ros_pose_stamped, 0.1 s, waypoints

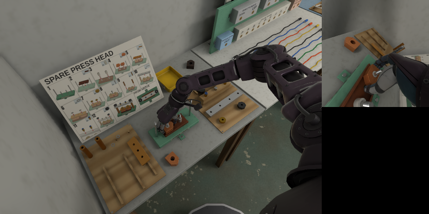R 413 -315 40, 0 -1 -100, 52 86 -1, 53, tips 13 6 105, 20 72 106, 5 71 105, -9 36 47, -18 35 42. Base. Camera 248 50 741, 27 -51 -81, -92 -39 -6
pose: {position: {x: 0.4133, y: -0.3145, z: 0.0403}, orientation: {x: 0.268, y: 0.964, z: -0.003, w: 0.001}}
gripper: {position: 0.0526}
thumb: {thumb_x: 0.0129, thumb_y: 0.0060, thumb_z: 0.1047}
index: {index_x: 0.0202, index_y: 0.0718, index_z: 0.1055}
middle: {middle_x: 0.0055, middle_y: 0.0705, middle_z: 0.1049}
ring: {ring_x: -0.0089, ring_y: 0.0362, ring_z: 0.0467}
little: {little_x: -0.0185, little_y: 0.0354, little_z: 0.0425}
base: {forward: 0.0000, left: 0.0000, turn_left: 0.000}

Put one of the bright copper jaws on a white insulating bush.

pose: {position: {x: 0.4117, y: -0.3140, z: 0.0562}, orientation: {x: 0.271, y: 0.963, z: -0.004, w: 0.002}}
gripper: {position: 0.0544}
thumb: {thumb_x: 0.0129, thumb_y: 0.0058, thumb_z: 0.1047}
index: {index_x: 0.0201, index_y: 0.0712, index_z: 0.1055}
middle: {middle_x: 0.0058, middle_y: 0.0736, middle_z: 0.1046}
ring: {ring_x: -0.0086, ring_y: 0.0360, ring_z: 0.0465}
little: {little_x: -0.0179, little_y: 0.0344, little_z: 0.0434}
base: {forward: 0.0011, left: 0.0002, turn_left: 0.001}
